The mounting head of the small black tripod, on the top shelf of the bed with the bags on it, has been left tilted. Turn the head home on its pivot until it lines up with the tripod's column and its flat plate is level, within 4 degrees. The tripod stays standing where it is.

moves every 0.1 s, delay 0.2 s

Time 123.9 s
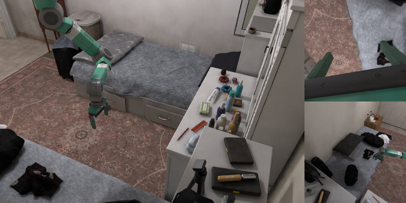C540 R426744498500600500458500409110e422690585

hold
B502500499
B508500495
B517500489
B526500484
B534500479
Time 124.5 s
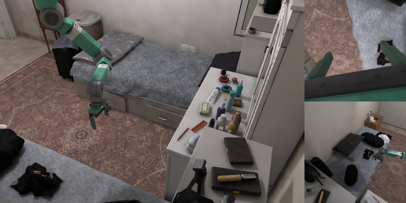C540 R429744495500600500456500410110e426690582

B542501474
B549502470
B555503467
B559505464
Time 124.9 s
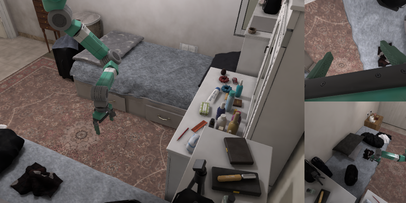C540 R439744482500600500448500414110e442690570

B563507461
B566509459
B568512458
B569514457
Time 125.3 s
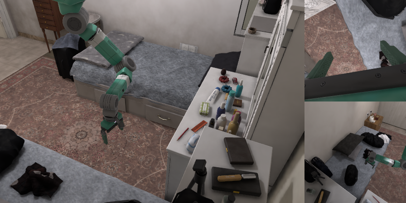C540 R451744466500600500440500420110e466690551

B568516458
B565518460
B562519461
B557519463
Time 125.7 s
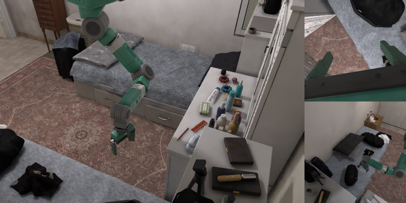C540 R469744446500600500429500430110e492690531

B551519466
B545519469
B538517474
B532515478
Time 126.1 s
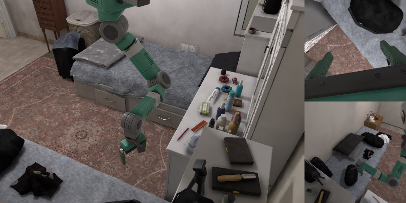C540 R479744435500600500423500436110e512690514

B521510483
B508504488
B500500494
hold
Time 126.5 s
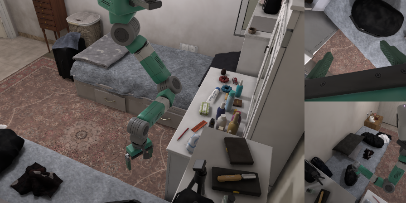C540 R483744429500600500420500441110e520690507

hold
hold
hold
R502489494497499497460
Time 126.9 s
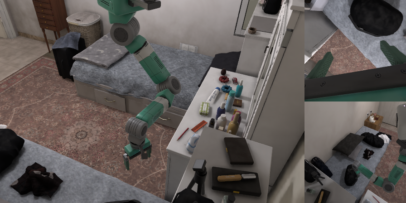C540 R482744429500600500419500441110e520690507

R504477487494498493500
R506464479491496489500
R507456474489495486500
R509451471488495485500e507479471
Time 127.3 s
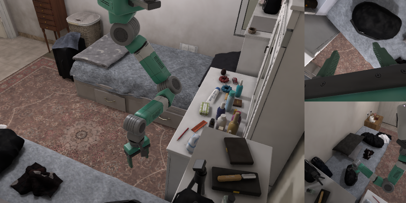C540 R484733423511599491422503438070e521688503

R510449470487495484500e507476469
R511449470487494484500e505475469
R511449470487494484500e502474468
R512449471487495484500e502473470
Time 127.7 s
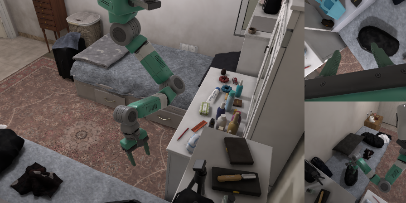C540 R487716413530593478427507432070e523680492

R513449471487495484500e501472471
R513449470487495485500e500470471
R514449470487494485500e498469472
R515450470488494484500e499466474
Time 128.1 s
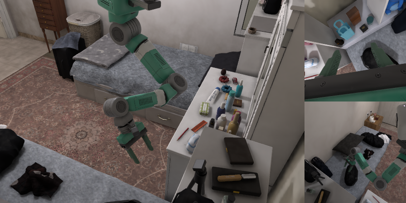C540 R492695401550579465434509425070e523668480

R516450470487495484500e500458474
R518450470487495484500e501456477
R519450470487495484500e498461480
R519451470487495484500e495466482
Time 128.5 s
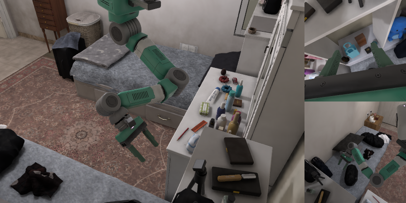C540 R499673388570557457443508418070e523653470

R521452470487495484500e493470484
R523452469487494484500e493470486
R524455470488495485500e492473487
R524461472489496486500e493478490
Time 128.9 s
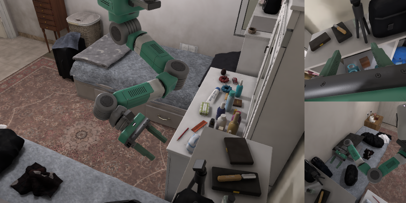C540 R506656377582535455451505413070e521640463

R522467476490496488500e493483492
R518475481492497490500
R513483487494498493500
R508492493497499496500
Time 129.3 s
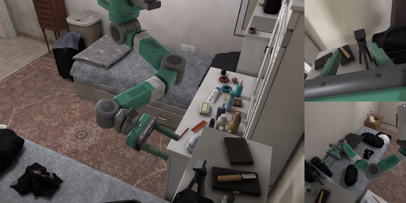C540 R516641366589513457457501410070e518633459

hold
hold
hold
hold
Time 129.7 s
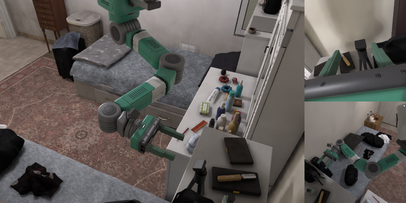C540 R517640365590511458457500410070e517632459

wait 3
R508507494
R516512487500501501500
R525515481
R529514479500501501500e499503500
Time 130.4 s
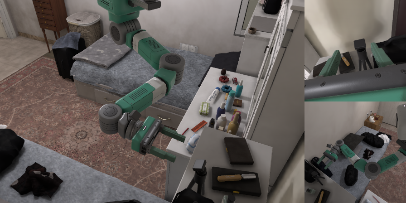C540 R521643362590511457457500410070e517633459

R529511481501501501500
R525508485
R518505490
R512502494
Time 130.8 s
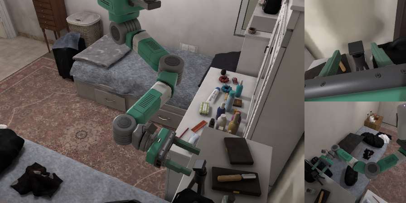C540 R532647355589512457456500410070e516634459

hold
R502501499
hold
R500500500500501500460
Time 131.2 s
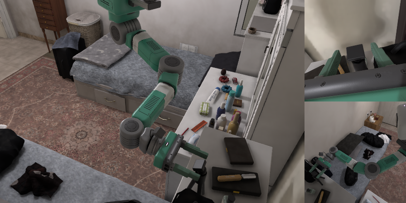C540 R534648354589512456456500410070e516635459

hold
R500500500500500500500
R500500500
hold
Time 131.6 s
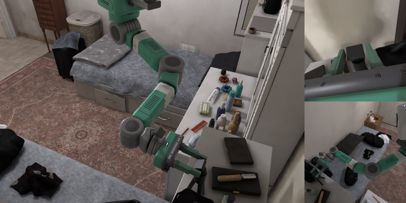C540 R534648354589512456455500411036e517635459

hold
hold
R500500500500500500490
hold
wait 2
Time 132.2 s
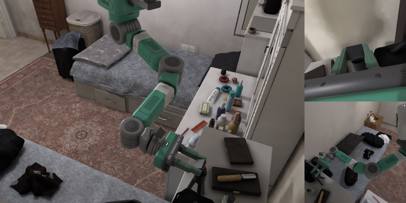C540 R534648354589512456456500410036e516635459

hold
R501501500501500503500
R501502500503500506500
R501503499505500510500
R501503499506500513500
R501504499507500514500e500491499
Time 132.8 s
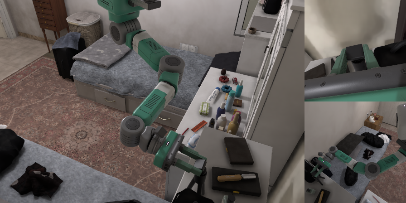C540 R534648354587523457456500410036e517634459

R502504500507500515500e500492499
R502504500507500515500e499494499
R501504500507500514500e497496498
R501504499506500513500e497493498
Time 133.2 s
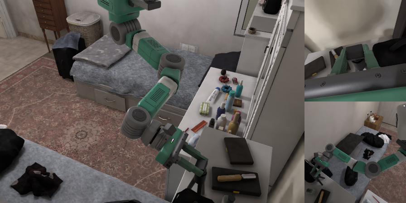C540 R534648354582541460456500410036e516631458

R501504499505500511500e496496497
R501504500504500508500e497498498
R501504500503500506500e498498499
hold
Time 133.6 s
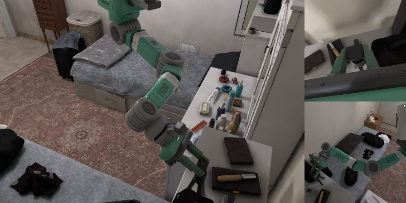C540 R535648353574556463456500410036e515629457

hold
hold
R500500500500500500500
hold
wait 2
